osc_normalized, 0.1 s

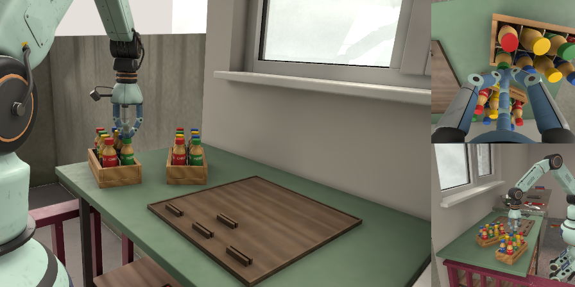R 404 344 150, 0 0 -100, 64 77 0, 0, tips 0 -3 146, 6 4 146, -4 5 146. Base. Camera -104 -475 382, 71 65 -26, 68 -73 6

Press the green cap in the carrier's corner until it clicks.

[-0.081, 0.025, 0.022, 0.000, 0.000, 0.000, 0.49, 0.000, 0.000, 0.000, 0.000, 0.000, 0.000, 0.000, 0.000, 0.000, 0.000, 0.000, 0.000]
